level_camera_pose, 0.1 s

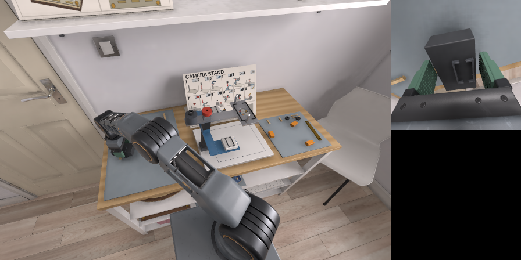R -353 672 452, 0 100 -1, -1 -1 -100, 74. Base. Head -15 50. Camera 737, 0 77 64, 100 0 0
R412668363500600499499499400074 B500500500 E500500

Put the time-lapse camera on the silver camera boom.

R412669363500600499499499400074
